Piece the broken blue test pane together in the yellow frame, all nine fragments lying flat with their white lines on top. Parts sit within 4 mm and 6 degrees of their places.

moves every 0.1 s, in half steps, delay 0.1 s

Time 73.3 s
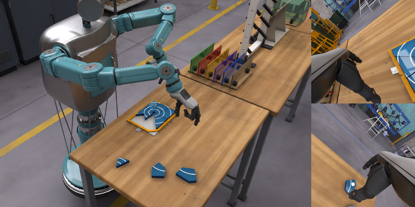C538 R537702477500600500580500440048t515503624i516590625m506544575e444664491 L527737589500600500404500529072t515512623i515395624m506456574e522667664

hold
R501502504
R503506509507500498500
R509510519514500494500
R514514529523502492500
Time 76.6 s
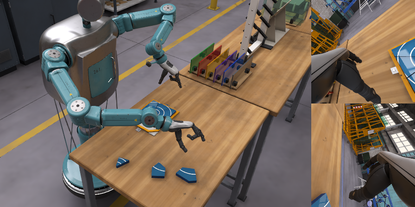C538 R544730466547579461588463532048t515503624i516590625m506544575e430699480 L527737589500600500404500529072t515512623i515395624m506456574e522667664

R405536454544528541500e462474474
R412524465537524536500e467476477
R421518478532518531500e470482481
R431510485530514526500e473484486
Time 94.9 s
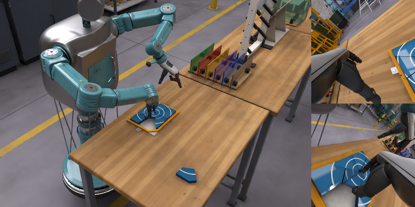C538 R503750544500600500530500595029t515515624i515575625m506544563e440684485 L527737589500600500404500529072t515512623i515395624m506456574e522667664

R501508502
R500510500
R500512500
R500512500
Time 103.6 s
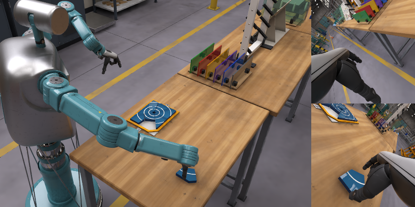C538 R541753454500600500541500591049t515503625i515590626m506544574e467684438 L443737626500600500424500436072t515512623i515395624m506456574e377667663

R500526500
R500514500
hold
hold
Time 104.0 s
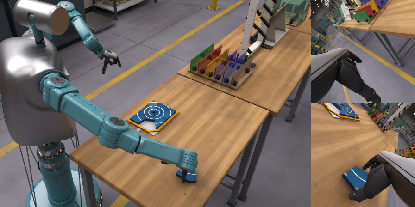C538 R541757454500600500541500591049t515503625i515590626m506544574e468687440 L443737626500600500424500436072t515512623i515395624m506456574e377667663

R500500500t500502500i500499500
Rt500508500i500493500
Rt500511500i500489500
Rt500502500i501500500
Rt500502500i500498500m500500499
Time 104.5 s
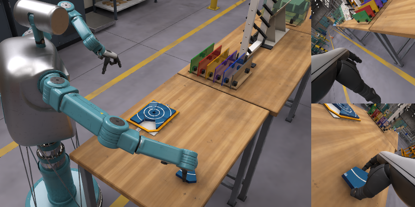C538 R541757454500600500541500591040t515509625i515585626m506544574e468687440 L443737626500600500424500436072t515512623i515395624m506456574e377667663

Rt501507500i501493500m500500497
Rt501513499i501487499
Rm500500497
Rt501514499i501487499m500500497
Rm500500497
Rm500500497
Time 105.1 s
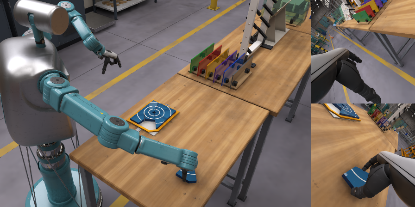C538 R541757454500600500541500591036t515512625i516582626m506544570e468687440 L443737626500600500424500436072t515512623i515395624m506456574e377667663

Rm500500497
hold
Rt500514498m500500497
R499500502
hold
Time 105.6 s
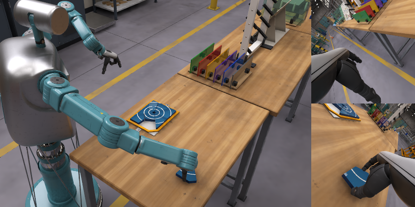C538 R541757454500600500541500591036t515512625i516582626m506544566e468687440 L443737626500600500424500436072t515512623i515395624m506456574e377667663

Rt501513499m500501498
hold
hold
R498482499
R497464503
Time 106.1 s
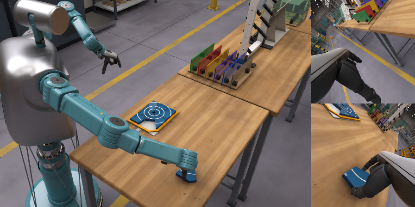C538 R541757454500600500541500591036t515512624i516582626m506545563e468687439 L443737626500600500424500436072t515512623i515395624m506456574e377667663

R490454520
R479456542
R466466563
R457478581500500500500
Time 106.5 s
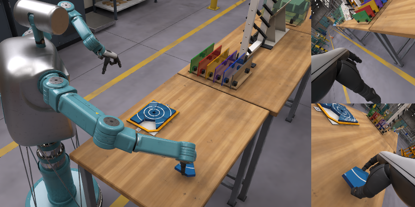C538 R539750458500600500541500591036t515512624i516582626m506545563e464683434 L443737626500600500424500436072t515512623i515395624m506456574e377667663

R447490597
R443496606500498500500
R441498612
R441498612
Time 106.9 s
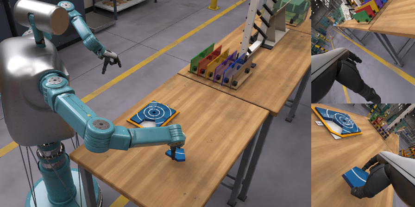C538 R528747477500600499541501591036t515512624i516582626m506545563e458680428 L443737626500600500424500436072t515512623i515395624m506456574e377667663

R439500611
R439500611e517494513
R439500611e528492525
R441498610500498500500
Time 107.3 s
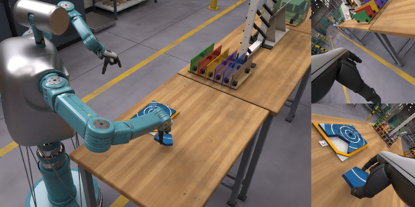C538 R516747500500600499540501592036t515512624i516582626m506545563e459680429 L443737626500600500424500436072t515512623i515395624m506456574e377667663

R444500600
R452502590
R460504578502500501500
R466508565
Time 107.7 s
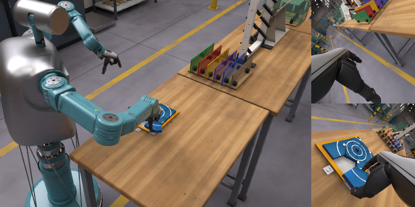C538 R504747521500600499539501592036t515512624i516582626m506545563e466679436 L443737626500600500424500436072t515512623i515395624m506456574e377667663

R475514547
R482518530
R491512516e509498511
hold
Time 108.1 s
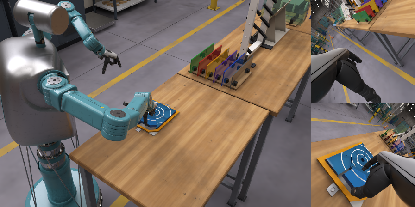C538 R498750531500600500539500592036t515512624i516582626m506545563e471681442 L443737626500600500424500436072t515512623i515395624m506456574e377667663

hold
hold
hold
hold
R500502500500498500500
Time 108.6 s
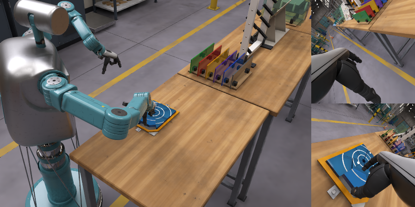C538 R498751532500600500539500592036t515512624i516582626m506545563e471680443 L443737626500600500424500436072t515512623i515395624m506456574e377667663

R500504500
R500506500
R500506500
R500506500
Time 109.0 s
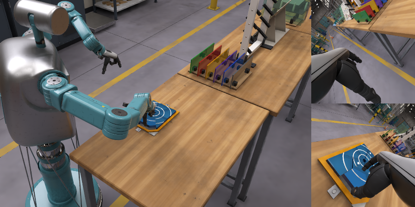C538 R498752532500600500538500592036t515512624i516582626m506545563e471680443 L443737626500600500424500436072t515512623i515395624m506456574e377667663

R500506500
R500508500
R500508500
hold
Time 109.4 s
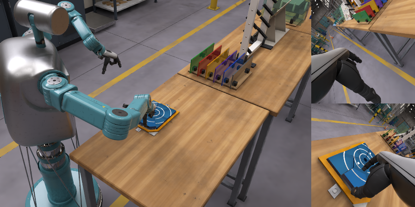C538 R498753532500600500538500592036t515512624i516582626m506545563e472681443 L443737626500600500424500436072t515512623i515395624m506456574e377667663

hold
R500502500t501510499i500490499
Rt500503500i500497500
Rt500499500i500501500
Rt500499500i500501500
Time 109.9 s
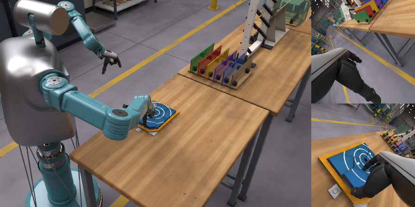C538 R498754532500600500538500592038t515511625i516583626m506545563e472681443 L442737626500600500424500436072t515512623i515395624m506456574e377667663

Rt500499500i500502500
R500498500t500498500i500503500
R500484500t500497500
R500464500t500497500i500503500m500500501
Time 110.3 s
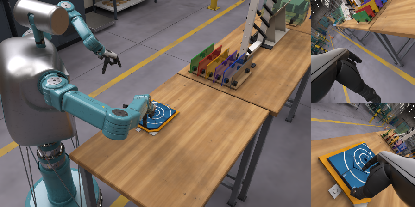C538 R498753532500600500538500592040t515509625i516585626m506545563e472681443 L443737626500600500424500436072t515512623i515395624m506456574e377667663

R501442498t500492500i500508500m500499505
R499428491t500487500i500513500m500498507
R492416477t500484499i500515498m500499507
R488412459t500487498i500511498m500500506
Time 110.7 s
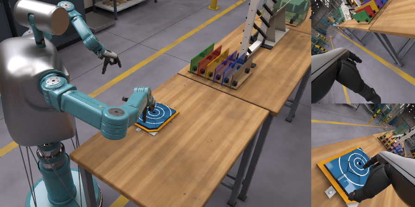C538 R498741531500600500538500592057t515498625i515597626m506543569e470678441 L443737626500600500424500436072t515512623i515395624m506456574e377667663

R478428427
R471450401m500500503
R468476392
R469492396
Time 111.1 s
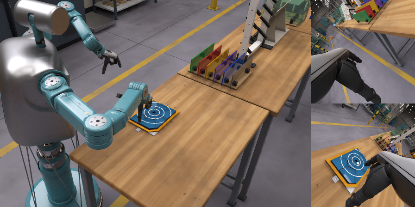C538 R493727514501600500539499592071t515488623i515606624m506543574e458676428 L443737626500600500424500436072t515512623i515395624m506456574e377667663

R473500410
R477500424
R483502438
R489502455e457514483
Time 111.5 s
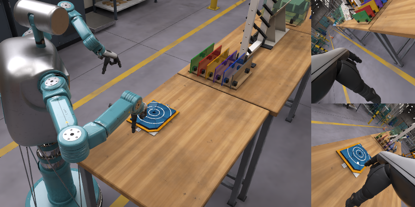C538 R488727497501600500539500592071t515488623i515605624m506543574e440680416 L443737626500600500424500436072t515512623i515395624m506456574e377667663

R493500475
hold
hold
hold
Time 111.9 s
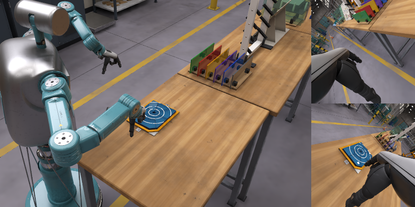C538 R487727492500600500538500592071t515488623i515605624m506543574e434682414 L443737626500600500424500436072t515512623i515395624m506456574e377667663

hold
hold
hold
hold
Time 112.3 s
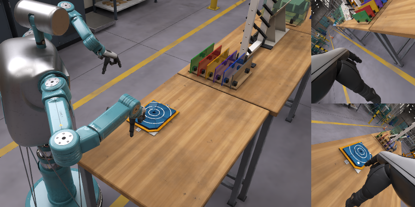C538 R487727492500600500538500592071t515488623i515605624m506543574e434681414 L443737626500600500424500436072t515512623i515395624m506456574e377667663

hold
hold
hold
hold
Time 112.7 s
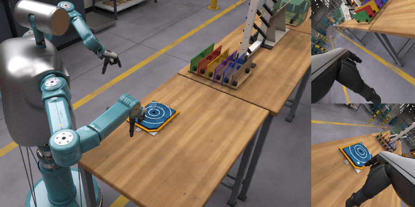C538 R487727492500600500539500592071t515488623i515605624m506543574e434681414 L443737626500600500424500436072t515512623i515395624m506456574e377667663

done
